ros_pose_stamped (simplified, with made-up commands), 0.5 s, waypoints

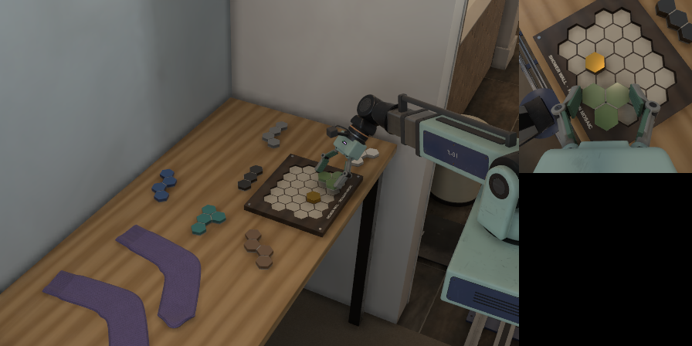R 566 -192 51, 33 53 -78, 85 -52 0, 77. Base. Camera 41 1274 1194, 37 -72 -59, -89 -46 0
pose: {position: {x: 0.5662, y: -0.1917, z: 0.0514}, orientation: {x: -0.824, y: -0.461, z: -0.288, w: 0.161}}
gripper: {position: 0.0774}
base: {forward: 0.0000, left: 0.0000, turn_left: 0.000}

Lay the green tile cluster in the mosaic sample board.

pose: {position: {x: 0.5652, y: -0.1943, z: 0.0399}, orientation: {x: -0.824, y: -0.461, z: -0.288, w: 0.161}}
gripper: {position: 0.0660}
